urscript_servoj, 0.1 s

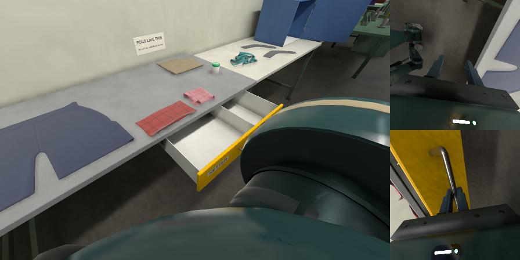R joints -60 50 31 87 -54 23 -164, 250 -601 749, 71 0 -70, -70 -1 -71, 12. L joints 97 62 -101 131 -100 80 -20, 374 222 959, 17 -1 -99, 99 1 17, 50. Torso joints 405. Base. Head -42 45. Camera 90 -54 1336, 53 -47 -71, -67 -74 0
servoj([-1.0458, 0.8749, 0.5358, 1.5100, -0.9511, 0.3958, -2.8569]) # right
rq_move(228) # right
servoj([1.6884, 1.0877, -1.7648, 2.2846, -1.7420, 1.3961, -0.3510]) # left
rq_move(138) # left
set_torso([0.405])
set_base([0.000, 0.000, 0.0000])
set_head([-0.7344, 0.7839])

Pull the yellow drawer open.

servoj([-1.0330, 0.7820, 0.5933, 1.5062, -1.0423, 0.4757, -2.8514]) # right
rq_move(255) # right
servoj([1.6870, 1.0857, -1.7658, 2.2844, -1.7447, 1.3954, -0.3488]) # left
set_torso([0.406])
set_head([-0.7318, 0.7841])
